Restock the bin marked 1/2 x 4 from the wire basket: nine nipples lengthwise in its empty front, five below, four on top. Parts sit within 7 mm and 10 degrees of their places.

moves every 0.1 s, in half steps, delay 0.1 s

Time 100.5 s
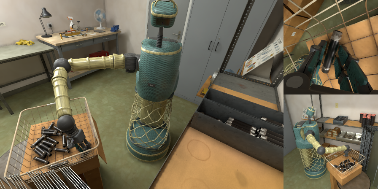C536 R422706379530595494407531521030e361618490

hold
hold
hold
hold
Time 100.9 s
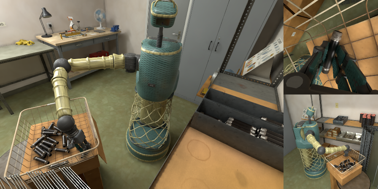C536 R422707379530595494407531520021e361618490

hold
hold
hold
hold
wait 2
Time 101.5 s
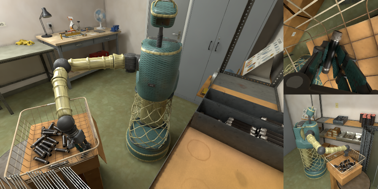C536 R422707379530595494407531520021e361618490

hold
hold
hold
hold
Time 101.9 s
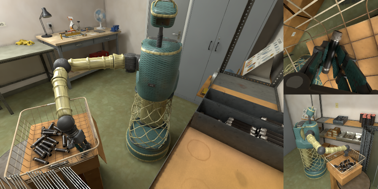C536 R422707379530595494407531520021e361618490

hold
hold
hold
hold
R501498502
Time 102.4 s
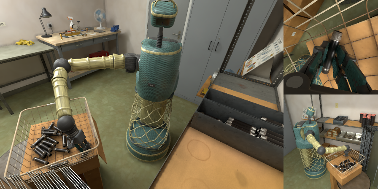C536 R422707379530595494407531520021e361618490

R497486502
R493468500500500503500
R493444500494500509500
R493428500489502516500
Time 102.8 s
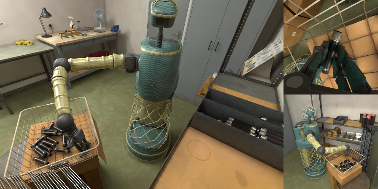C536 R421704379530595493407530520021e361617491

R494416499485504524500
R499414498482504529500e499460516
R503412498481502532500e500464513
R508410497481502532500e502464506
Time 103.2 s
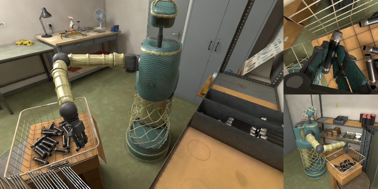C536 R420687379513597482403517520021e360609496

R517408492477500530500
R530410490476498528500
R550412487477494523500
R568418484477488520500
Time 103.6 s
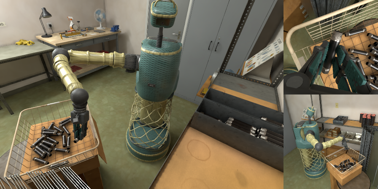C536 R423667378491594466402498519021e361600497

R579428482478484514500
R587434479482482509500e516474465
R588438481482480506500
R588438481484480505500
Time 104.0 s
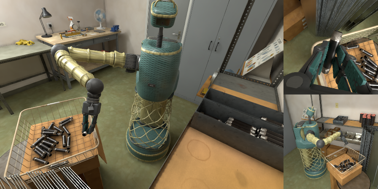C536 R440650374486586450401489509021e364592489

R588436481486480505500
R588436481489482506500
R588436481491482504500e532466453
R587436482492480503500e533470455
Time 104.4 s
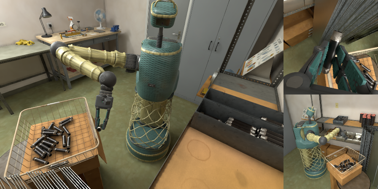C536 R459637370490579440401485496021e371584480

R585434483494480502500
R585434483498482501500
R587432482500482503500
R587434482500482503500
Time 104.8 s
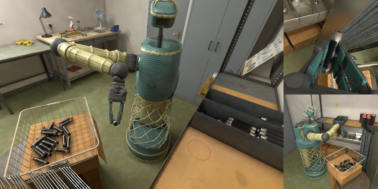C536 R478622366497577436403482483021e379576470

R585432483498482501500e548464458
R585432483497482502500e548468458
R585432483497482502500
R588434483497482502500
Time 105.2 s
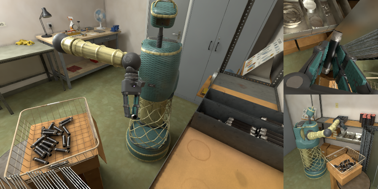C536 R497608362504576436407480470021e391567460

R588436483500482503500
R589440482500482503500
R594446481502480503500e564476456
R597454482505478504500e571482451
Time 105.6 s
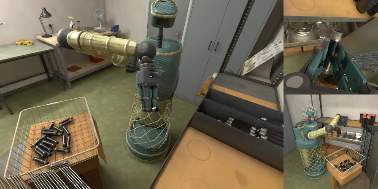C536 R514595359510577436412478459021e404558451

R600462479506478505500e577484449
R603468480508478504500
R604474481509478506500
R599478482510478507500
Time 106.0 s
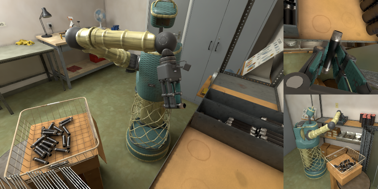C536 R538585354518581444421477442021e421554440

R591482484511480504500
R575486486510484503500
R553490490507488502500
R534494495504492502500
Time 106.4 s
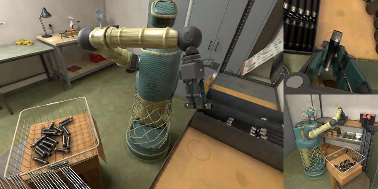C536 R557582351522586453431479431021e440553431

R516498498
hold
hold
hold
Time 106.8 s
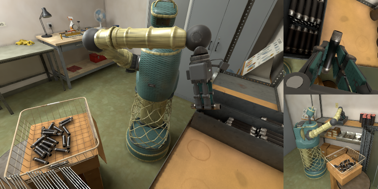C536 R563581350523587456435480427021e445553429

hold
hold
R506500505504498502500
R514502509510498503500
R524506512518496504500
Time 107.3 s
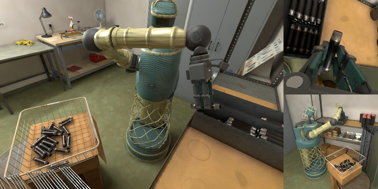C536 R563581350523588458435481426021e445553429

R531510514525496506500
R537514519530496507500
R543514523534494509500
R543512523534494509500
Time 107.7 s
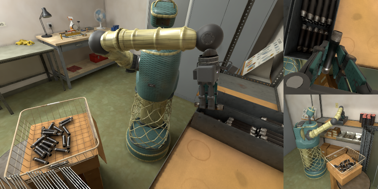C536 R570583353520595475438492422021e455554425

R543512523534494509500
R543518523534494509500
R542530526535494506500
R537550525530496503500
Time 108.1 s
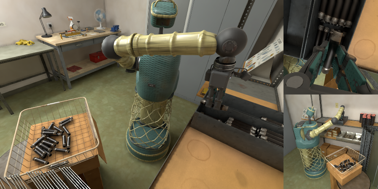C536 R579586358514599502442509419021e471558419

R528566524522498499500
R517566519515498496500
R511554514509498496500
R506540508
